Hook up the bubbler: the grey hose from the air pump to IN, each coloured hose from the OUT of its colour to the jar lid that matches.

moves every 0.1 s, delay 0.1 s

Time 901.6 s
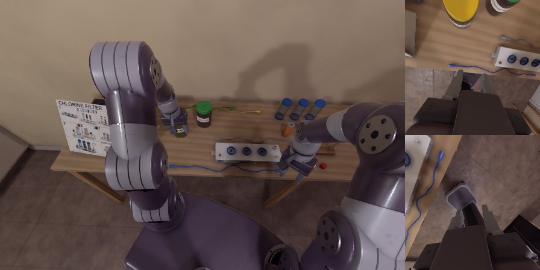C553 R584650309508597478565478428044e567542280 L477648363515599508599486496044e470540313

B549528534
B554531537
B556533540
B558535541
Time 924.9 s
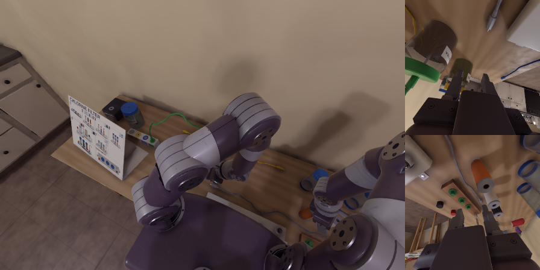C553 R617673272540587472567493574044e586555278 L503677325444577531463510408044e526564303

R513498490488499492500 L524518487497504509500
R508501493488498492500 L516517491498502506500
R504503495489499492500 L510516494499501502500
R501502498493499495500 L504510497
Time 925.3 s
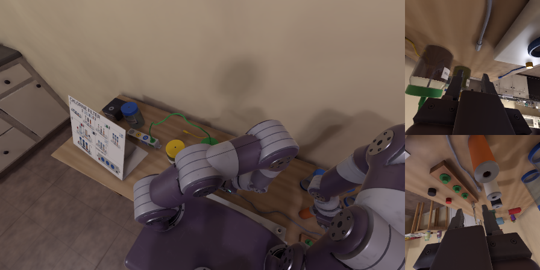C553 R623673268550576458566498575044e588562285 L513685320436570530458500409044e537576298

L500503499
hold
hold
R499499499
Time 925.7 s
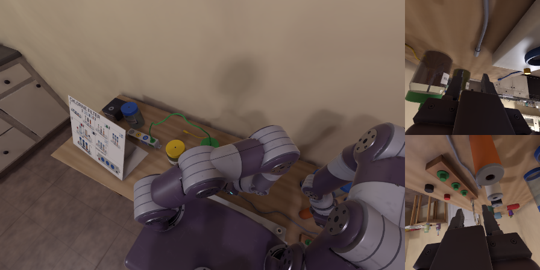C553 R624674267553571453565500576044e588565288 L515688319436570530458500409044e539579297

hold
L498499501
hold
R498498499 L498500500
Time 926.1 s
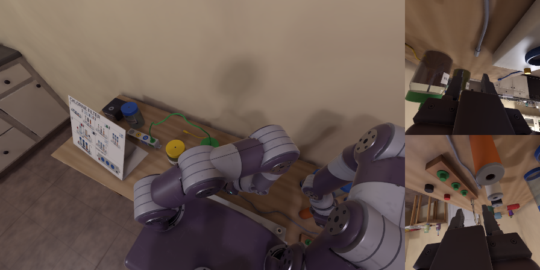C553 R624674267553571454565500576044e588565288 L515688319436571530458500409044e539579297

hold
hold
L499499500
L498505500500500500484
L498515499
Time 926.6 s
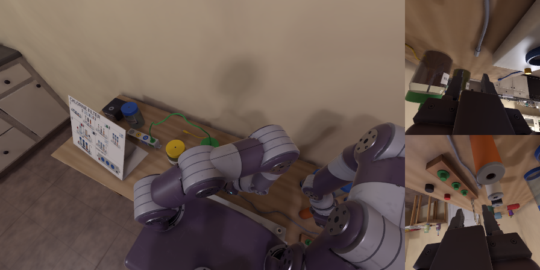C553 R624674267553571454565500576044e588565288 L515688319436571530458500409044e539579298

L498522498
L497523498
L498523498
L499523499
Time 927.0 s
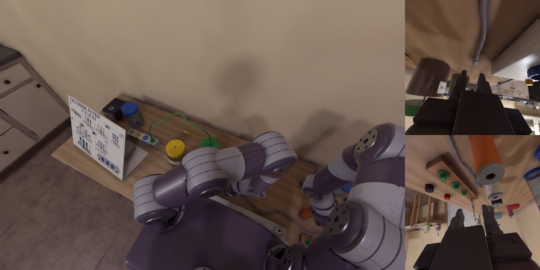C553 R624674267553571454565500576044e588565288 L514696319435570530458500409028e541587298

L499520500
L499514500
L499508499
hold
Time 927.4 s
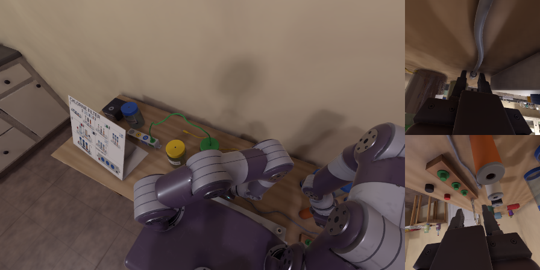C553 R624674267553571454565500576044e588565288 L514704319435570530458500409028e543595299

hold
L499503499
R499499500 L499502499500499498472
hold
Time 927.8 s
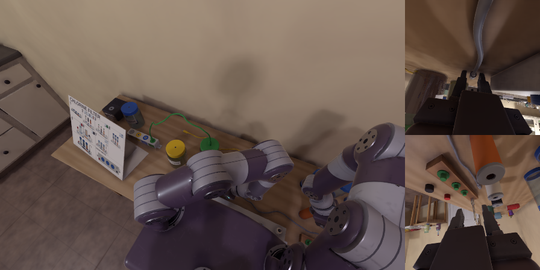C553 R624674267553571454565500576044e588565288 L514704319435570530458500409027e543595298

hold
hold
hold
hold
R496496500 L489492506
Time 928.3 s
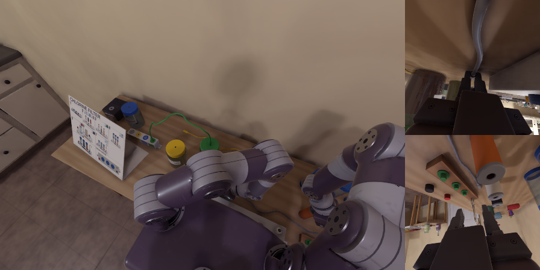C553 R624674267553571454565500576044e588565288 L514704319435570529459500409013e543595299

R492494499 L478483511499501499500
R482494498500500499500 L467478517499500500500
R471496498 L460479520
R463501504 L454488521
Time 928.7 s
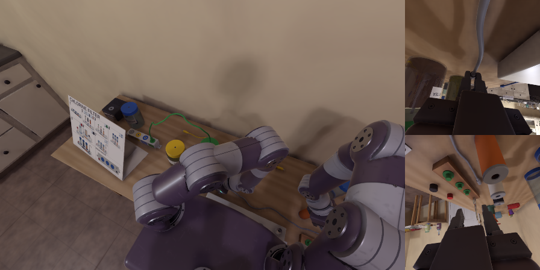C553 R618672266554570454565500576044e584563288 L504698324436571529458499409013e539588304

R461507511 L451499518
R468516517 L450508513
R477524521 L451512507
R486528518 L456511503
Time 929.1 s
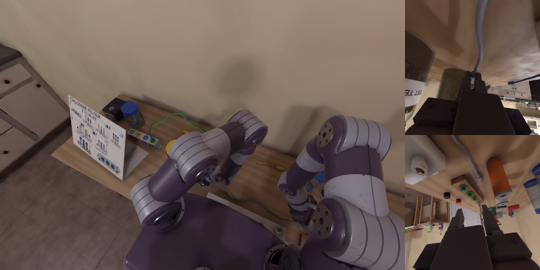C553 R605677272554570454565500576044e573567295 L484698331436571528459499409013e530587317

R493528512 L463508502
R497526506 L470504503502501500500
R499521502 L477500504
R499512500 L487499502501500500500
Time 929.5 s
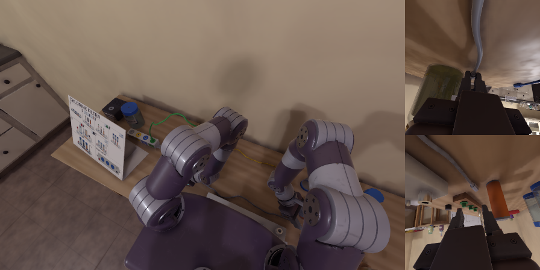C553 R602689277554570453566500575044e570578303 L469702332436571530458500409013e520593326

hold
hold
hold
hold
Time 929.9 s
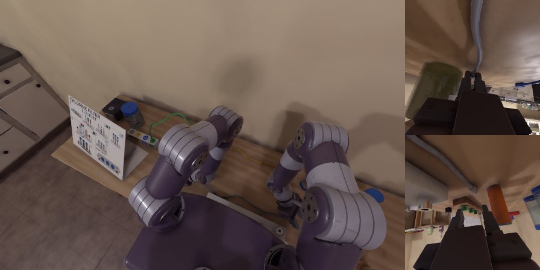C553 R602691277554570454565500576044e570581304 L467701332436571530458500409013e517593328

R501512505500494500484
R501524510500488500500
R500527507500490500500
R499523502
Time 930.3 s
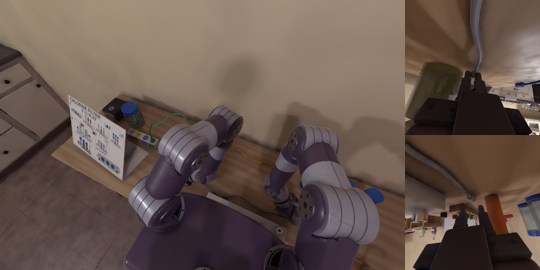C553 R602697280558570459557500582028e569587306 L467701332436571530458500409013e517593328

R500517500
R500511499
R500505499
R499503499501500501500
